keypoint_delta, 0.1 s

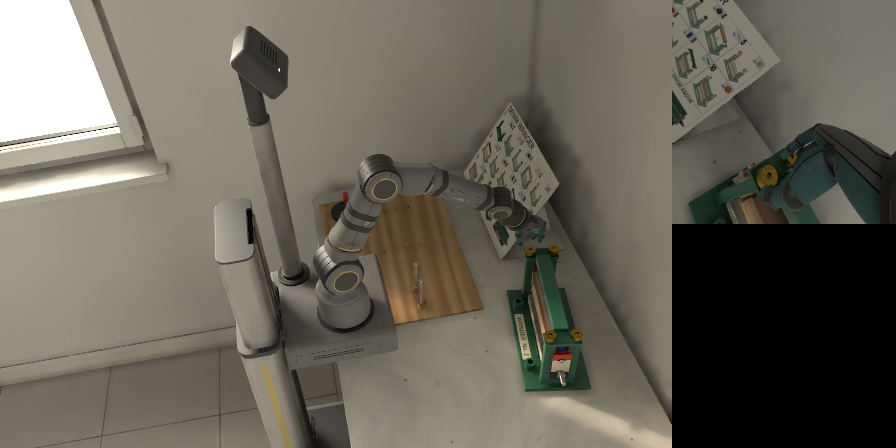R 353 1322 1309, 0 100 1, 95 0 32, 26, tips 13 13 104, 13 67 105, 6 36 59. Base. Camera 2283, -8 67 73, 99 12 0

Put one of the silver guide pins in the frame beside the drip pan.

R475486504492500506496500520t500499500i500499500m500500502 B500500500
